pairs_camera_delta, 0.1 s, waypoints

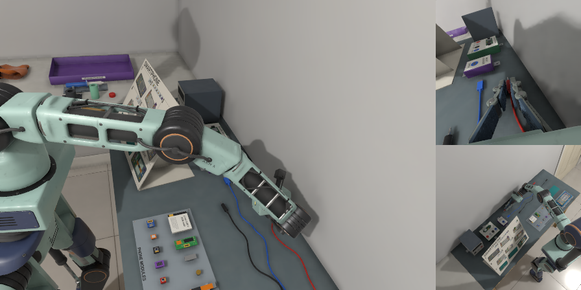R 114 127 984, -24 -19 95, 97 -9 23, 10. Base. Camera 702, 8 -80 -60

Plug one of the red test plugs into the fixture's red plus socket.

position x=+1 y=-8 z=-6 rotation rx=-0.3 ry=+0.0 rz=-0.1 grip=-10 | base forward=+0 left=+0 turn_left=+0.0
